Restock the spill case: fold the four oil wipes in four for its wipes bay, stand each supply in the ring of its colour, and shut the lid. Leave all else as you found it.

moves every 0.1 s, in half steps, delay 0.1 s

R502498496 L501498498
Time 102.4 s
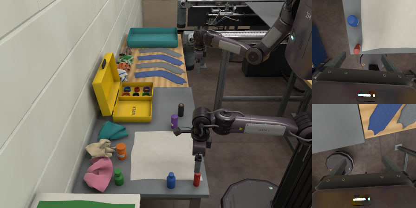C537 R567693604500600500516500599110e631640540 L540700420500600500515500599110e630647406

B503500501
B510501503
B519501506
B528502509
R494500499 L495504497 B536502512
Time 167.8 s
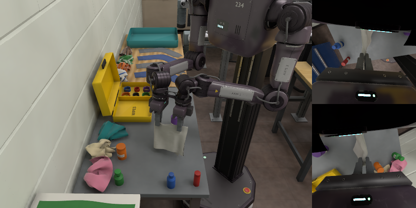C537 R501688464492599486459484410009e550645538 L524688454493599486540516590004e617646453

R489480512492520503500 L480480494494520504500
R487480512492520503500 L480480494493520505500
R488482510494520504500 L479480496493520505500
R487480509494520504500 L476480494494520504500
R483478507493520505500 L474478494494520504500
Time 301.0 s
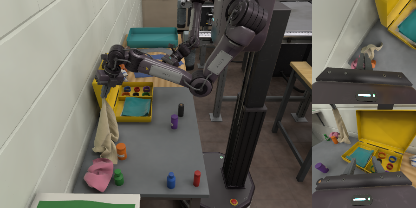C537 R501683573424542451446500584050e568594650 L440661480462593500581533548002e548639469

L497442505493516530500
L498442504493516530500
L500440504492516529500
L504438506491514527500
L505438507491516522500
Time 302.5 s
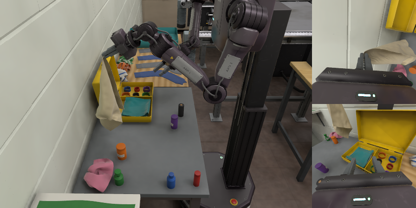C537 R501683573424542451446500584050e568594650 L446615489414550512551586500002e561644465

L536480534497510501500
L539482538497510501500
L541484539497510501500
L545486543497510501500
L546490546496510500500
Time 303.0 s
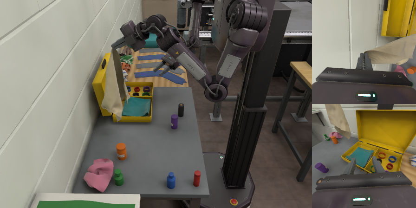C537 R501683573424542451446500584050e568594650 L456609500416550520549587492002e563645468

L545492543497510501500
L541494539497508501500
L531498532497506501500
L521498520499506502500
L513498509500504500500
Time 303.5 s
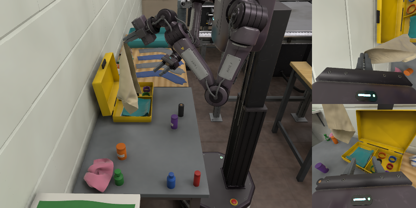C537 R501683573424542451446500584050e568594650 L467607511417550525548587485002e563644459

hold
hold
hold
hold
B498503500
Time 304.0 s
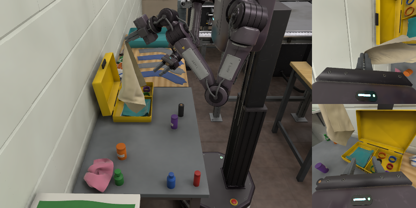C537 R501683573424542451446500584050e568594650 L468607513417550526548587485002e563644459

B494512499
B489522498
B483532498
B478541498
B475548497
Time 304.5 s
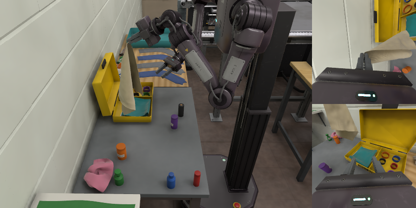C537 R506683566424542451446501584050e573594641 L472607505418550526548586484002e568645451

B473553496
B471555496
B471556496
B471556496
B472553497
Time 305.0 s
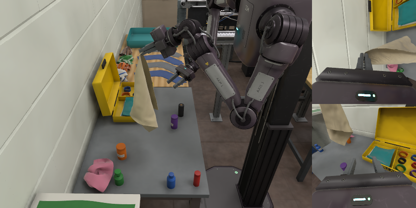C537 R521683536423542453448500585050e589594612 L487607476418550528547587484002e581644422

B475548497
B478542497
B482534498
B487525499
B493514499
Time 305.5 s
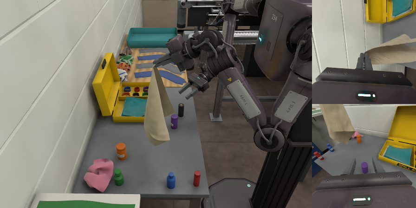C537 R535683511422542454449500586050e603594587 L500607451418550529547587484002e593644397

hold
hold
hold
hold
hold
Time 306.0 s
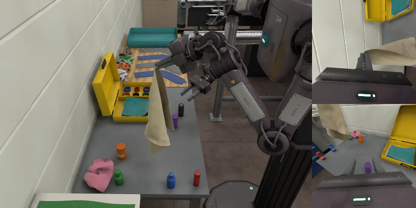C537 R536683509422542454449500586050e604594583 L501607449418550529547587483002e594644393

hold
hold
hold
hold
hold
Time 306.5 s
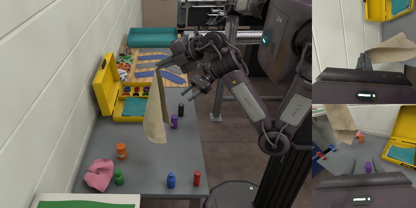C537 R536683508422542454449500586050e605594583 L501607449418550529547587483002e594644393

hold
hold
hold
hold
hold
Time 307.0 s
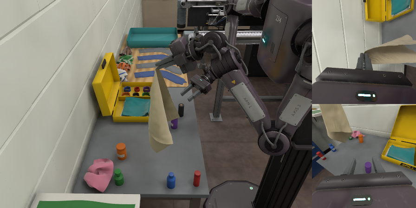C537 R536683509422542454449500586050e605594583 L501607449418550529547587483002e594644393

hold
hold
hold
hold
hold
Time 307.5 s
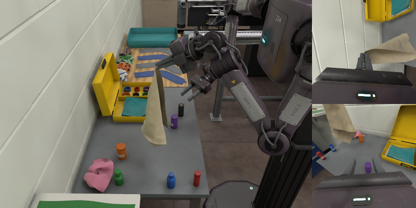C537 R536683509422542454449500586050e605594583 L501607449418550529547587483002e594644393

hold
hold
hold
hold
hold
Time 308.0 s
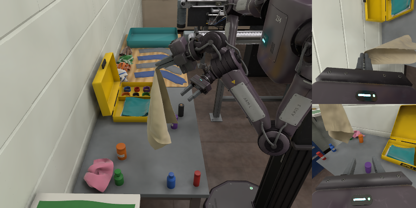C537 R536683509422542454449500586050e605594583 L501607449418550529547587483002e594644393

hold
hold
hold
hold
hold
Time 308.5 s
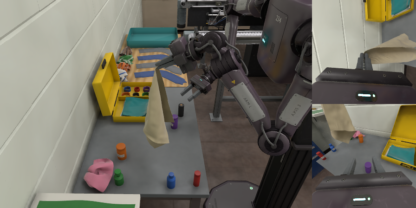C537 R536683509422542454449500586050e605594583 L501607449418550529547587483002e594644393

hold
hold
hold
hold
hold
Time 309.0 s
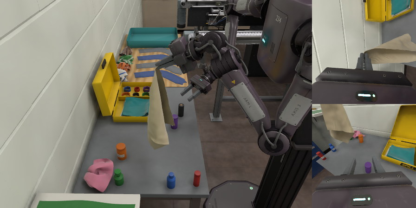C537 R536683509422542454449500586050e605594583 L501607449418550529547587483002e594644393

hold
hold
hold
hold
hold
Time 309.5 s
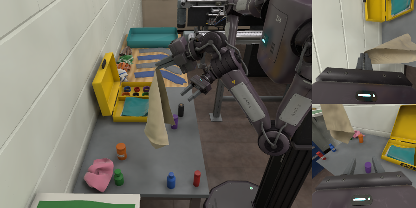C537 R536683509422542454449500586050e605594583 L501607449418550529547587483002e594644393

hold
hold
hold
hold
hold
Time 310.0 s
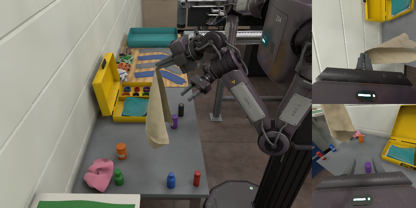C537 R536683509422542454449500586050e605594583 L501607449418550529547587483002e594644393

hold
hold
hold
hold
hold
